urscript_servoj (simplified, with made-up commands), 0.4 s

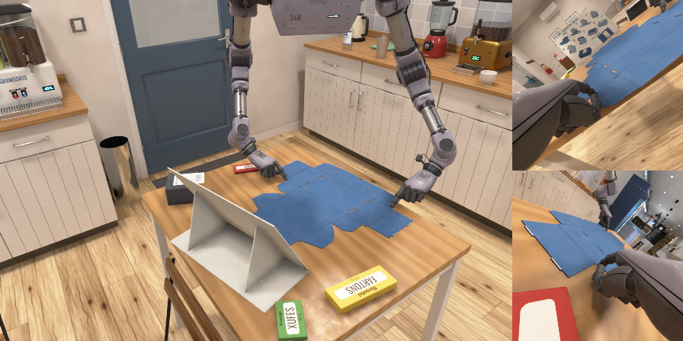R joints -43 6 89 80 -42 -115, 51 -152 -6, 12 19 -98, 51 83 22, 0, tips 32 78 95, 26 109 121, 5 40 64, -11 37 59, -27 36 55. L joints -14 26 66 93 -54 -108, 254 333 -6, 12 -18 -98, -52 82 -22, 0, tips 32 -78 95, 26 -110 121, 5 -40 64, -11 -38 59, -27 -36 55. Torso joints 689. Base. Camera 1350 -189 810, -86 -2 -51, 0 100 -4
right: servoj([-0.7516, 0.1122, 1.5534, 1.4043, -0.7413, -2.0081])
right: rq_move(255)
right: set_thumb([0.032, 0.078, 0.095])
right: set_index([0.026, 0.109, 0.121])
right: set_middle([0.005, 0.040, 0.064])
right: set_ring([-0.011, 0.037, 0.059])
right: set_little([-0.027, 0.036, 0.055])
left: servoj([-0.2406, 0.4556, 1.1581, 1.6241, -0.9478, -1.8874])
left: rq_move(255)
left: set_thumb([0.032, -0.078, 0.095])
left: set_index([0.026, -0.110, 0.121])
left: set_middle([0.005, -0.040, 0.064])
left: set_ring([-0.011, -0.038, 0.059])
left: set_little([-0.027, -0.036, 0.055])
set_torso([0.689])
set_base([0.000, 0.000, 0.0000])

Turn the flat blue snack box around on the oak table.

right: servoj([-0.7120, 0.0629, 1.5688, 1.2878, -0.7529, -1.9238])
right: set_thumb([0.033, 0.078, 0.095])
right: set_index([0.027, 0.109, 0.122])
left: servoj([-0.2634, 0.5178, 1.0977, 1.7299, -0.9715, -1.9778])
left: set_thumb([0.032, -0.078, 0.094])
left: set_index([0.027, -0.109, 0.122])
left: set_little([-0.027, -0.036, 0.054])
